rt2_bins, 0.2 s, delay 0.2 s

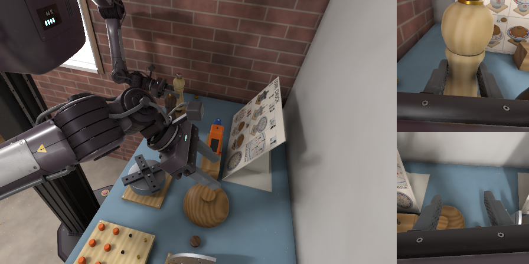R 524 -239 318, 74 0 -67, 0 -100 0, 60. L 371 355 124, 98 -8 -18, -9 -100 0, 41. Base. Camera 481 -518 680, 1 74 -67, 100 6 8

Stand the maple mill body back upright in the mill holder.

0 128 128 128 128 128 128 115 130 129 125 122 136 128 252 128 128 128
